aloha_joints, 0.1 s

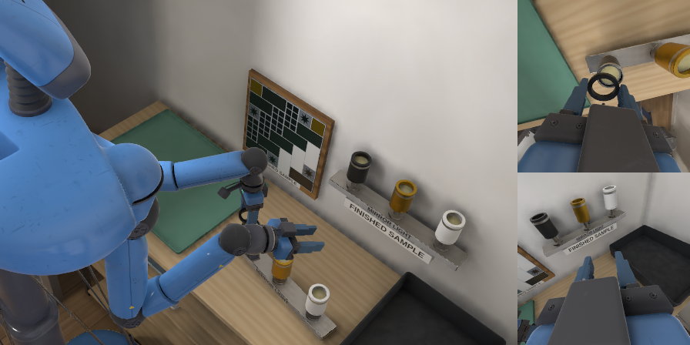R joints 29 -11 142 0 -60 0, 467 -427 359, 83 -45 -32, -48 -88 0, 42. L joints -41 41 63 0 -104 10, 522 -163 177, 0 1 -100, -51 -86 0, 57. Torso joints 807. Base. Camera -364 -881 1573, 54 42 -73, 68 -73 8
[-0.709, 0.713, 1.099, -0.004, -1.815, 0.176, 0.60, 0.500, -0.193, 2.487, 0.000, -1.045, 0.002, 0.44, 0.807, 0.000, 0.000, 0.000]

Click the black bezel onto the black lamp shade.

[-0.722, 0.742, 1.032, -0.001, -1.771, 0.189, 0.47, 0.497, -0.194, 2.488, -0.002, -1.045, 0.004, 0.44, 0.807, 0.000, 0.000, 0.000]
